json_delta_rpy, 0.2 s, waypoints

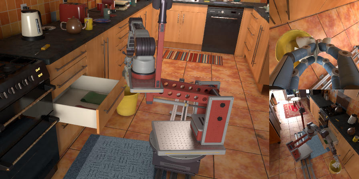R 378 -816 558, 5 -56 -83, -66 -64 39, 0, tips 19 -1 144, 18 15 145, -18 9 147, -18 -5 147. Base. Camera 494 1619 1463, -7 -90 -44, -100 6 3

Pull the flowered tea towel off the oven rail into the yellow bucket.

{"arm": {"position": {"x": 0.0, "y": -2.5, "z": -47.8}, "rotation": {"roll": -1.7, "pitch": 1.4, "yaw": 2.0}, "thumb": {"thumb_x": -0.1, "thumb_y": 25.3, "thumb_z": -16.7}, "index": {"index_x": 0.0, "index_y": -40.0, "index_z": -25.4}, "middle": {"middle_x": 0.0, "middle_y": -42.7, "middle_z": -32.6}, "ring": {"ring_x": 0.0, "ring_y": 41.2, "ring_z": -33.4}}, "base": {"forward": 0.1, "left": 0.0, "turn_left": 0.0}}
